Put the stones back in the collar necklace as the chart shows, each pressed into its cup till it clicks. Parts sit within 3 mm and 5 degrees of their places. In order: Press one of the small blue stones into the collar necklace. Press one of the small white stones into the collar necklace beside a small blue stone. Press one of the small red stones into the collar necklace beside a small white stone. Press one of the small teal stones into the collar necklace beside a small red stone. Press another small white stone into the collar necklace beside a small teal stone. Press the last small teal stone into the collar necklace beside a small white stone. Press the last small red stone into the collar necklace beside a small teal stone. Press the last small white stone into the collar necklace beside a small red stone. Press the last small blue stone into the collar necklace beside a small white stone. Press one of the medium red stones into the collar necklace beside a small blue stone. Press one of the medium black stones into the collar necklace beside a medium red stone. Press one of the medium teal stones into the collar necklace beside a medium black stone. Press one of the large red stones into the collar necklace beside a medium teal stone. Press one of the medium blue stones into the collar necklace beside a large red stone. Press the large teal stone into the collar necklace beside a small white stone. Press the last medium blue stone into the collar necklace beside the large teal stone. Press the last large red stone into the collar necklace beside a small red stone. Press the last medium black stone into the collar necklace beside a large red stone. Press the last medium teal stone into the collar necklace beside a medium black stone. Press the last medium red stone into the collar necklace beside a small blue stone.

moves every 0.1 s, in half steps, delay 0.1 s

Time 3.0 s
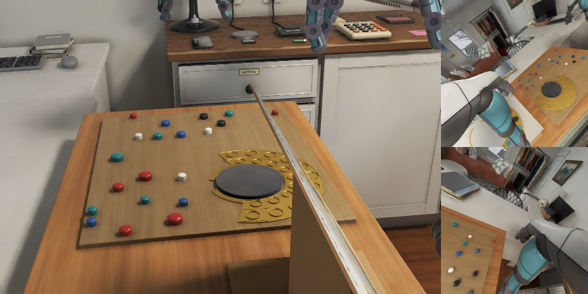C525 R489560560500600500401500516119t521486652i530630654m506630655e576550643 L552540415500600500599500485119t521514652i530370654m506370654e639566361

hold
Ri499500500m500498500
Ri497500500m500476498
Ri494500500m501446482
Ri493500499m502433454
Rm502452448
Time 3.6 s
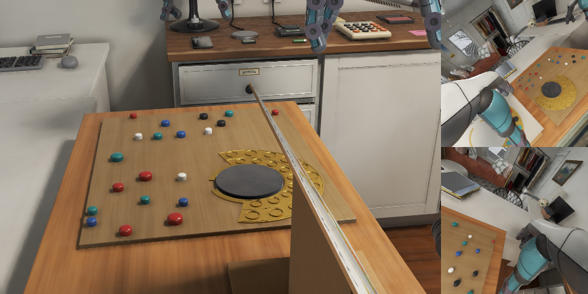C525 R489560560500600500401500516102t521486652i525629653m506589645e576550643 L552540415500600500599500485119t521514652i530370654m506370654e639567361

Rm502479463
hold
Rm501498492
Ri499499500m500500494
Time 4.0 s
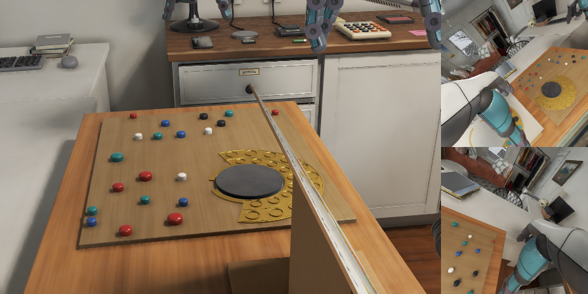C525 R489560560500600500401500516083t521486652i522625654m508555598e576550643 L552540415500600500599500485119t521514652i530370654m506370654e639567361

R499506489500498500500t500503501i499496500
R496518474500496500500t500507501i500493500
R494534451500492500500t500510501i500493499
R490548433500488500500t500511501i500493499
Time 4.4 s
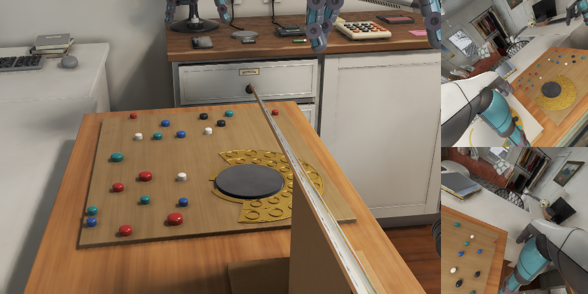C525 R489562556500600500401500514074t522491653i521617656m508555593e576550642 L552540415500600500599500485119t521514652i530370654m506370654e639566361

R490556421500486500500t500510500i500493499e477522461
R489558416500484500500t500510500i500492500
R491556417500484500500t500511500i500490496
R491560417498486499500t500509499i501489491
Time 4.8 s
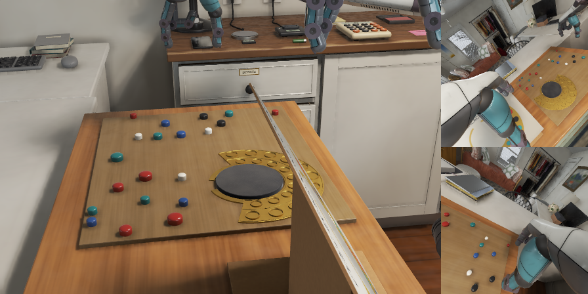C525 R487573541500600501400500504056t522505653i522607655m508555593e571555634 L552540415500600500599500485119t521514652i530370654m506370654e639566361

R489556416498486501500t500510493i502490485
R488558418499486502500t502511486i503491484e481526456
R491550430499486502500t502510483i502492490
R494540443500490500500t502506487i502491496
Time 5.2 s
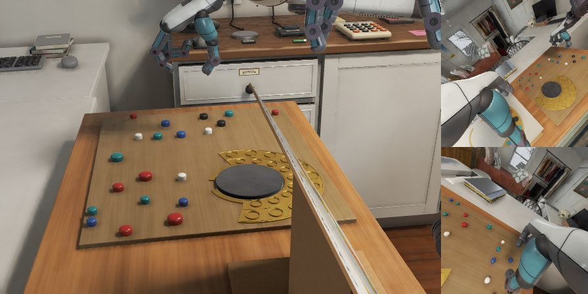C525 R485584524500600501400500494034t523519644i524592637m508555593e566561624 L551540415500600500599500485119t521514652i530370654m506370654e639566361

R496522466498494501500t501506492i501495499
Rt500508497i500496500
Rt500508500i500499500
R499498502500500500500t500502501i501495498m500499498
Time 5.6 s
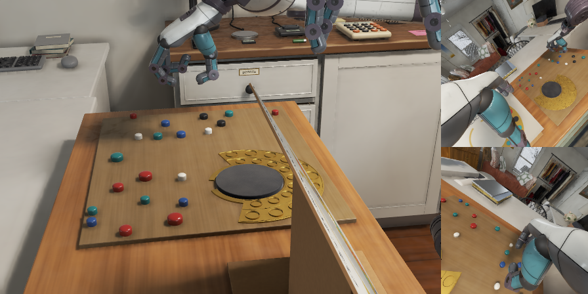C525 R484589518500600500401500490022t524528633i525586635m508555593e565564619 L551540415500600500599500485119t521514652i530370654m506370654e639566361

R500500500t500499500i500498500m500499500
Rt500502499
Rt500502498i500499500m500500501
Rt501509497i502492497m500500497 B500500501
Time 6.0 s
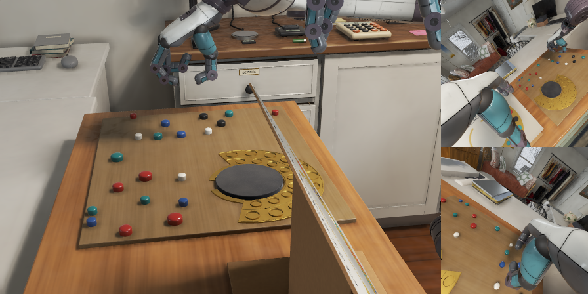C525 R484588518500600500401500490018t524530634i526583635m508554593e565564619 L551540415500600500599500485119t521514652i530370654m506370654e639567361

Rt500501500i500500501m500501500 B503499510
Rt500502500i500499500 B509498527
Rt499498502i499505502 B515497546
Rm500500501 B519497560
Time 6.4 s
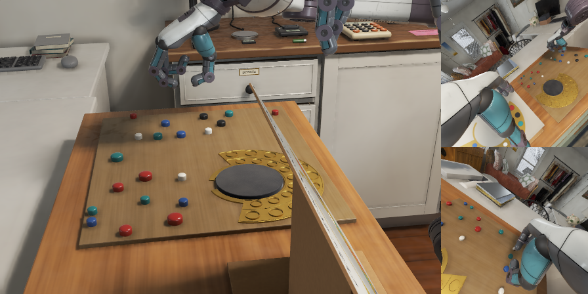C525 R483588510500600499401500485013t525534633i526581635m508555592e561564616 L555539410500600500599500490119t521514652i530370654m506370654e643566360

B521496566
B521496564
B518497554
B512498538
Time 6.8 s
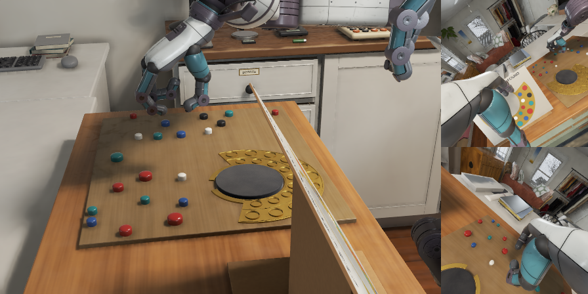C525 R481589474500600500405500468015t524533634i526583635m508554593e540564593 L570540389500600500600500507119t521514652i530370654m506370654e665567355

B506499518
hold
hold
hold
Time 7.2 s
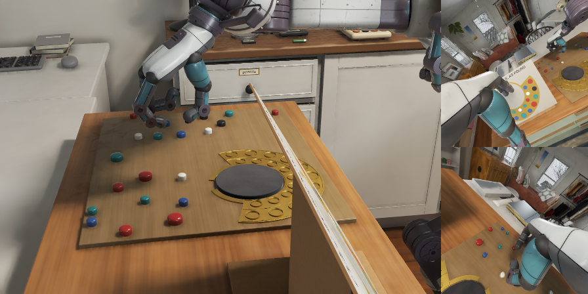C525 R482588465500600500407500464015t524533634i526583635m508554593e532564583 L574540383499600500599500512119t521514652i530370654m506370654e673567355

hold
hold
R500508492
R503518482500498500500
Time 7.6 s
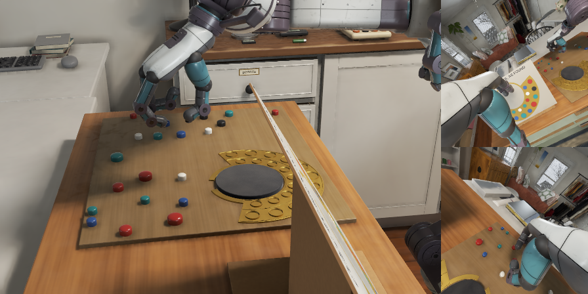C525 R482589465500600500407500464015t524533634i526583635m508554593e533564583 L574540383500600500599500512119t521514652i530370654m506370654e673567355

R505534466500496500500
R508548454500494500500
R509566442500492500500
R507576440500490500500e501534457
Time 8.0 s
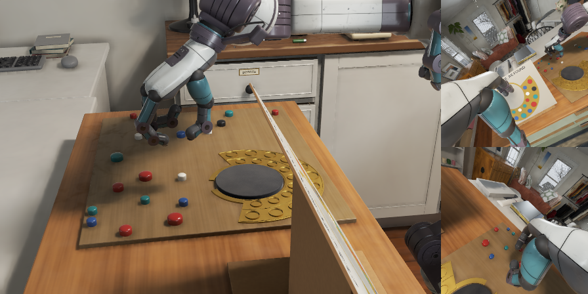C525 R483596458500600500408500461015t524533634i526583635m508554593e532567579 L574540384500600500599500512119t521514652i530370654m506370654e673566355

R506574452499492502500e502534469
R506564470499494502500e502532484
R504548486498496501500e501528496
R501534496
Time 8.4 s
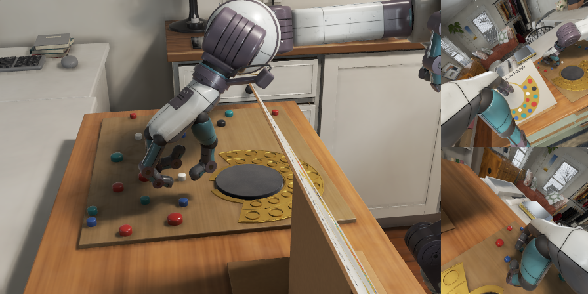C525 R484610449500600501410500456015t524533634i526583635m508554593e533574572 L574540383500600500599500512119t521514652i530370654m506370654e673566355

R500522500
R500512500
hold
hold
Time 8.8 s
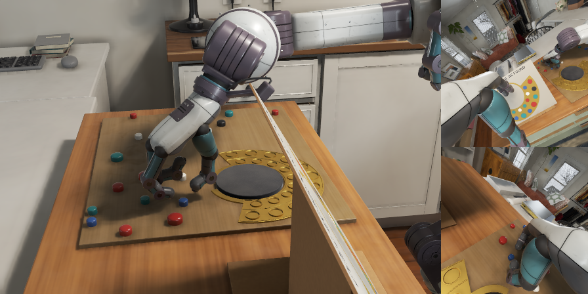C525 R484614449500600500410500455015t524533634i526583635m508554593e533577572 L574540384500600500599500512119t521514652i530370654m506370654e673567355

hold
hold
hold
R499500502
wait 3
Re499484502
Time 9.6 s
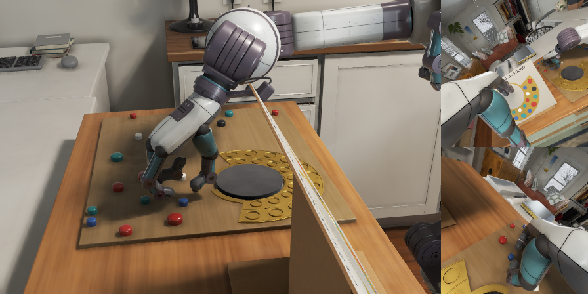C525 R484614449500600500410500455015t524533634i526583635m508554593e533577573 L574540384500600500599500512119t521514652i530370654m506370654e673567355

Re498460508
Re497442510
Re498438508
Re500436506
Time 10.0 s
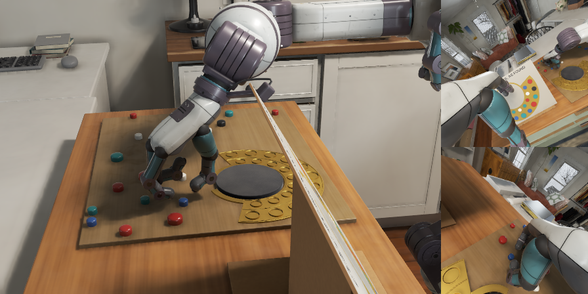C525 R484614449499600500410499455015t524533634i526583635m508554593e532571574 L574540384500600500599500512119t521514652i530370654m506370654e673567355

Re501440502
R499498502
hold
hold
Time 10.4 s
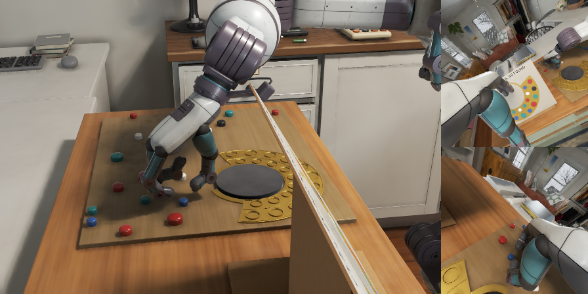C525 R484614449499600500410499455015t524533634i526583635m508554593e533560574 L574540383500600500599500512119t521514652i530370654m506370654e673567355

hold
hold
R496516491
R496530484e500510484
R497536487
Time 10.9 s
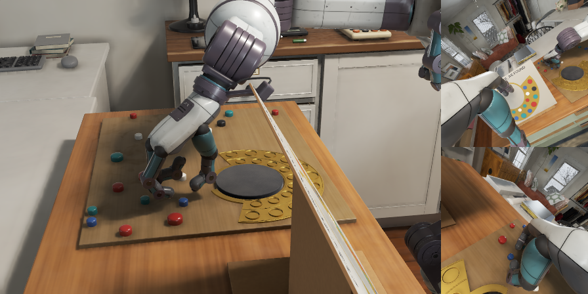C525 R484614449499600500410499455015t524533634i526583635m508554593e533560574 L574540384500600500599500512119t521514652i530370654m506370654e673567355

R497526495
R500516500
R501512502
hold
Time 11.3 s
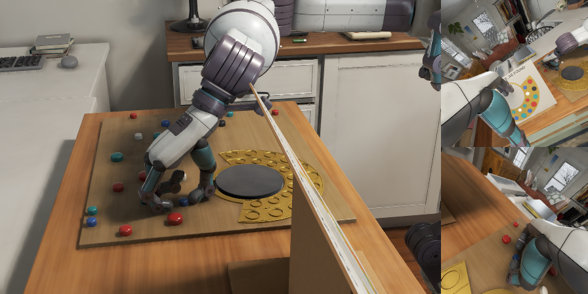C525 R483619447499600499410499455015t524533633i526583635m508554593e533562572 L574540384500600500599500512119t521514652i530370654m506370654e673567355

hold
R500500500t500503500i500497501
R500490500t500505500i500496501
R500488500i500495500
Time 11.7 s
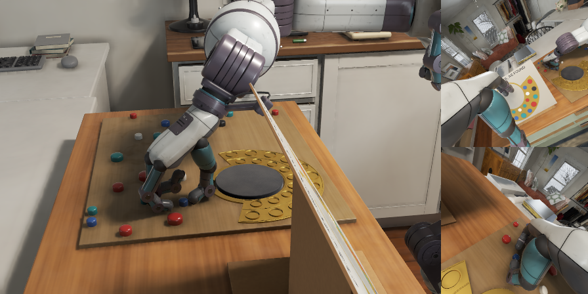C525 R483619447499600499410499455013t524535633i526583635m508554593e533562572 L574540384500600500599500512119t521514652i530370654m506370654e673567355

R502492501i500495500
Ri501495500
Rt500501500i501495500
Rt500501500i501495500
